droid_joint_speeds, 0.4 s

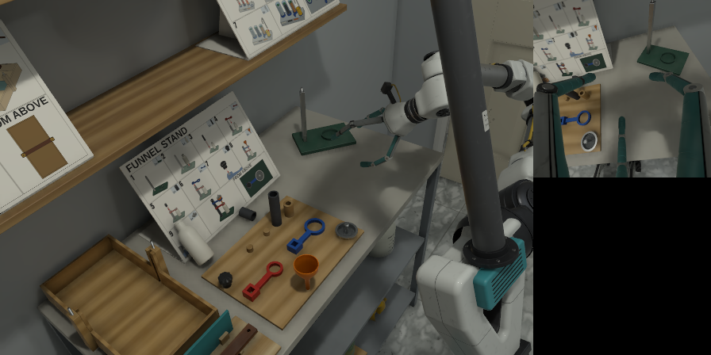R joints 142 73 -83 134 -94 80 6, 559 -196 184, 73 16 -66, -31 -79 -53, 116, tips 0 -63 200, 56 32 200, -56 32 200. Torso joints 122. Base. Camera -93 604 925, 62 -47 -64, -67 -74 -10

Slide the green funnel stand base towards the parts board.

[-0.47, 0.12, -0.13, -0.56, 0.11, -0.74, -0.50, 0.44, 0.000, 0.011, -0.001, -0.010, -0.003, 0.000, 0.010, -0.003, 0.000, 0.000, 0.000, 0.001, 0.000]
